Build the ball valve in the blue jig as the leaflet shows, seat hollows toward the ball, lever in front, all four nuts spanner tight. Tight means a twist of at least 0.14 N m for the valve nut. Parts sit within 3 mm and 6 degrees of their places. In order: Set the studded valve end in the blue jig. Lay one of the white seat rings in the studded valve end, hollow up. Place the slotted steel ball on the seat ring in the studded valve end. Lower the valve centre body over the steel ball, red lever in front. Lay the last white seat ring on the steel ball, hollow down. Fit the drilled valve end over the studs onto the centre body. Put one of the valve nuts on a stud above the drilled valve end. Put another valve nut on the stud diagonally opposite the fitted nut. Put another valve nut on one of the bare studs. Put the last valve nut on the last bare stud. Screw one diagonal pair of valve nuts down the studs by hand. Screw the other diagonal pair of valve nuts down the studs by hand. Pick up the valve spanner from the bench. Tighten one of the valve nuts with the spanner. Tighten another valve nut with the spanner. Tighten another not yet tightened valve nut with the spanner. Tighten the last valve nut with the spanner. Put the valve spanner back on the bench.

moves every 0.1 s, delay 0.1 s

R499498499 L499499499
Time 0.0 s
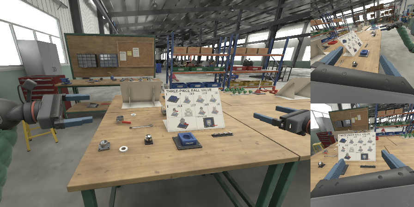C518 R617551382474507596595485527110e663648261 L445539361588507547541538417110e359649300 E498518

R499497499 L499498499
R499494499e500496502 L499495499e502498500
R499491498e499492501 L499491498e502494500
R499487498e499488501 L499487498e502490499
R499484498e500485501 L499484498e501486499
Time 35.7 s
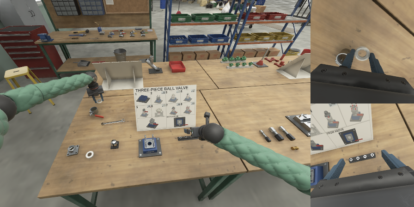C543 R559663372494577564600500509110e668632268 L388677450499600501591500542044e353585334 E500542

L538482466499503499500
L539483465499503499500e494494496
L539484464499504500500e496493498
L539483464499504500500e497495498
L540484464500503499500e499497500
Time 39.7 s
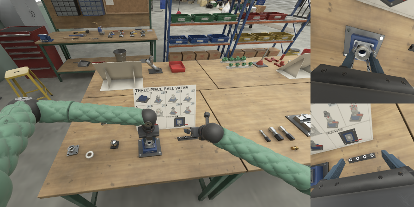C542 R559664372494577564600500509110e667632268 L491678359500600500599500512044e369596343 E500542

L499505499
L499503500
hold
hold
hold
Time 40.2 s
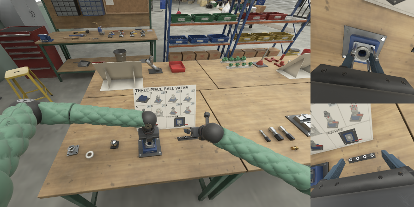C542 R559663372494577564600500509110e667632268 L491680359500600500599500512044e369598343 E500542

hold
hold
L499500499
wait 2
L499500500500500500510
hold
L499500499
hold
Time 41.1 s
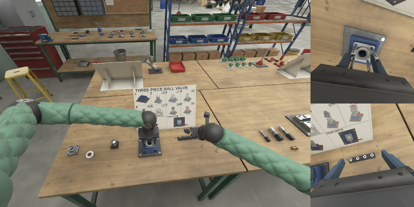C542 R559664372494577564600500509110e667632268 L491680359500600500599500512054e369598343 E500542

R495498498500500500460 L499496499
R487497497499500500460 L499488499
R474495495498500500460 L499476499
R460493494497500499460 L499464499
R451493492497500499479 L495460500501500500500
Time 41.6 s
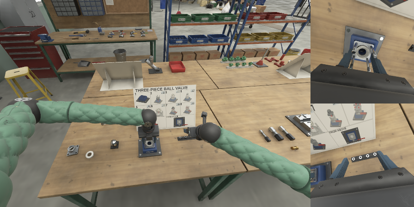C542 R553663371494578563600500509076e663636272 L491676360500600500599500512054e368596343 E500542

R448492492497501500500e453535532 L489463505502501500500
R448492491496501500500e450533531 L479472511504502501526
R447493491496500499500e448529532 L468481518507503501500
R449494491497500499500e449523531 L460490523509504501500
R449495491497500500500e448521529 L455495526510504500500
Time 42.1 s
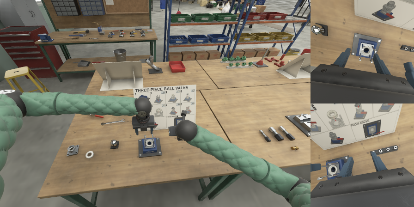C543 R527660367495582557600500509055e639653287 L482659364499600507600500509079e360585341 E500542

R448496491496500500500e446520528 L452496528510504500500
R448498491496500500500e445517525 L452497528511504501500
R449499492496501500500e446514522 L454498528511504501500
R450499491496501500500e445512520 L454499528511504500500
R450499491496500500500e445511518 L454500529511505500500
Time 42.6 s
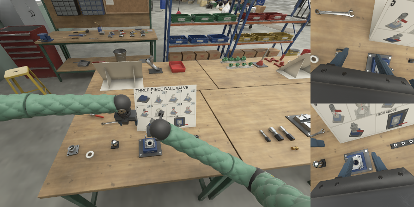C543 R500658363496585552600500508055e612663301 L458658380500597525600500501080e342578326 E500542

R450498491497500500500e447508516 L455502528511505500500
R450499491497500500500e447506514 L455503528511504500500
R452501492496500500500e448505511 L456504527511504499500
R452505491496500500500e450505508 L455505527511504499500
R454509492497500500500e453503505 L456505527511504499500
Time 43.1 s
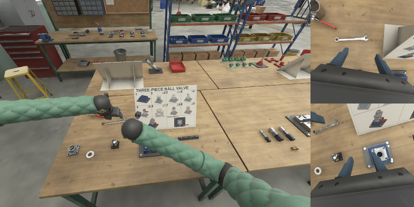C543 R473659359497589545600500508055e583668308 L433660396503590544600500493080e328575308 E500542

R454514492497500500500e456503502 L456506527511504499500
R455518492497500500500e458503499 L456507527511504499500
R457521492497500500500e461503497 L457509527510504499500
R459522492497500501500e463502496 L458511526510504499500
R466518494498500501500e469501496 L457512526511504498500
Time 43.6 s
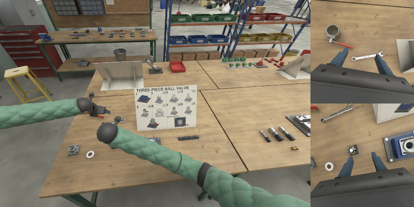C542 R448668355498592540600499507055e561670308 L409665411509580559599500485080e321575295 E500542

R476512495499500500500 L457512526511504498500
R488506496499500500500 L458511525510504498500
L459511525510504498500
R501499499 L467509521508503498500
L477506515506502498500
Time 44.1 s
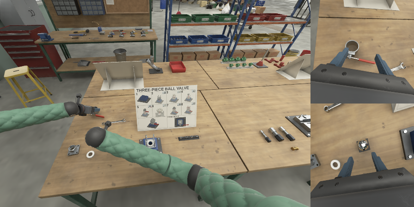C542 R437675353498593537600499507055e553670307 L386672425517567572597500477080e319577288 E500542

L489502507504502499500
L496500502
hold
hold
hold
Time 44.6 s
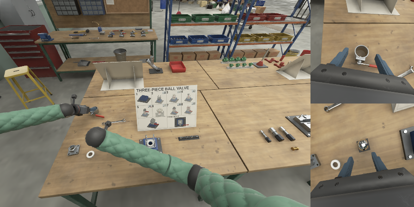C542 R437674353498593537600500507055e552670307 L379674430520563575597500474080e319579288 E500542

hold
hold
R502498499 L503498498
hold
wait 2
R501501503496500500500
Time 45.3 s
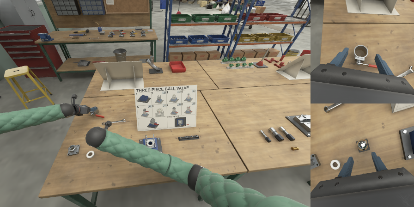C542 R437674353498593537600500507055e553670307 L380674430520563575597500474080e319579288 E500542

R502503507491499500500
R502506513485498499500
R502509516481498499500
R502512516480498499500
R502514513483498499500e482495504 L502498499
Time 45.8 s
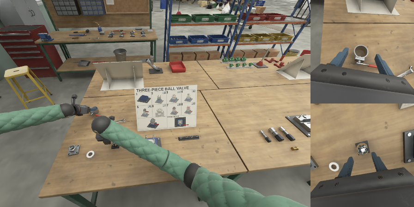C542 R437678360498599513600500509055e549669308 L379674430520563575597500474080e319579288 E500542

R502517508490499499500e487498501
R501519503496500499500
R501515500499500500500
R501508499500500500478
R501503499
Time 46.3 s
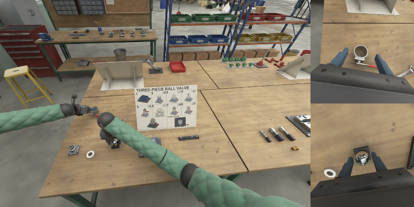C543 R438688363500600500599500511055e546669307 L380674430520563575597500474080e319579288 E500542

hold
L501499499
hold
R501498499500500501496
hold
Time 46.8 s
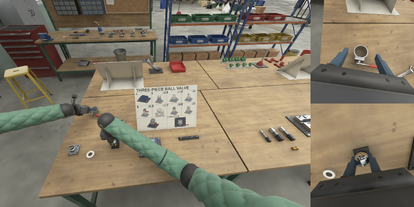C543 R438688363500600500599500511035e546669307 L380674430520563575597500474080e319579288 E500542

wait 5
R500497499
hold
hold
hold
R502492499
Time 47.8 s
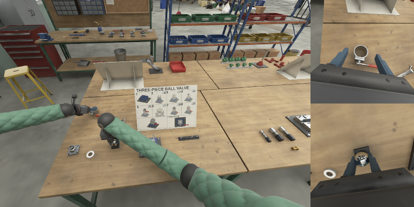C543 R438688363500600500599501511035e546669307 L380674430520563575597500474080e319579288 E500542

R503485499
R508476498e505488519
R515470498e519480532
R527468498e534474539
R537470497e546469542
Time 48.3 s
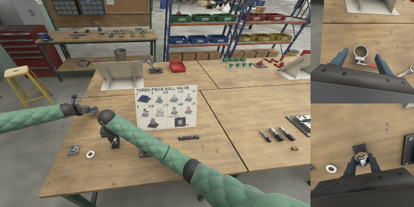C543 R441679363500600500599500511035e551665314 L380674430520563575597500474080e320579288 E500542

R544471497e554465542
R546472496e555460540
R547472496500499500500e557454538
R547474496e555450534
R548479496e557447529
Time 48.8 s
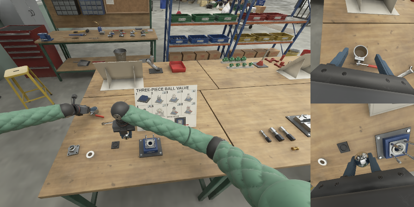C543 R462665361499600501599501511035e580646334 L379674429520563575597500474080e319579287 E500542

R548486496e557445524
R548494496e553455513
R547500496e546475498
R535503496499500500500
R523502497
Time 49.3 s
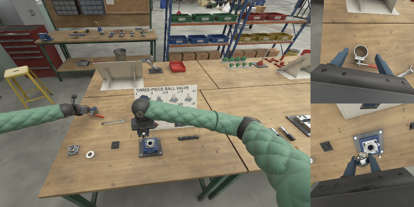C543 R486660359499600501599501512035e611624341 L379674429520563575597500474080e318579287 E500542

R511501498
hold
R501499499
hold
R502498499
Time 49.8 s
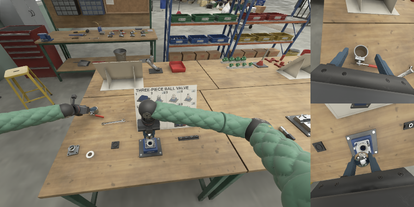C543 R492661359500600500599500512035e616623339 L379674429520563575597500474080e318579287 E500542

R502498499500500500500
hold
R502499499
hold
hold
hold
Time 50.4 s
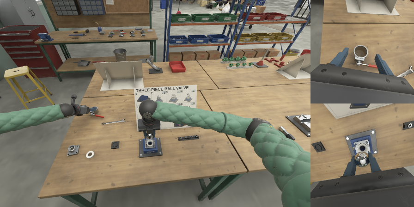C543 R493661359500600500599500512035e616623339 L379674429520563575597500474080e318579287 E500542

R501501499
R501504499
R502510499
R502515499
R501519499
R501520500
